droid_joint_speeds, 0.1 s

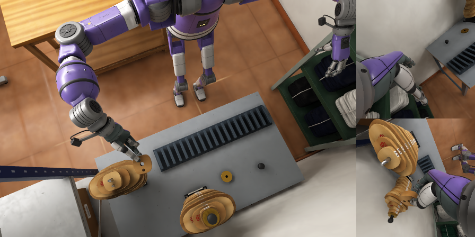R joints 104 83 -73 91 -68 63 -24, 547 -402 430, 84 52 -16, -19 0 -98, 12, tips 15 32 124, 24 60 126, 6 60 125, -10 43 56. L joints 91 109 -74 125 81 -50 21, 366 428 323, 0 0 -100, -100 0 0, 96, tips 15 12 123, 21 -106 124, 4 -106 125, -13 -107 122. Torso joints 478. Base. Camera 630 -283 1187, -23 6 -97, 28 96 0

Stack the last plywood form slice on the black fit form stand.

[0.69, -0.30, -0.79, -1.34, 0.68, 0.36, -1.41, 1.00, 0.000, 0.000, 0.000, 0.000, 0.000, 0.000, 0.000, 0.000, 0.000, 0.000, 0.000, 0.000, 0.00, 0.00, 0.00, 0.00, 0.00, 0.00, 0.00, 0.00, 0.000, 0.000, 0.000, 0.000, 0.000, 0.000, 0.000, 0.000, 0.000, 0.000, 0.000, 0.000, 0.001, 0.000, 0.000, 0.00]
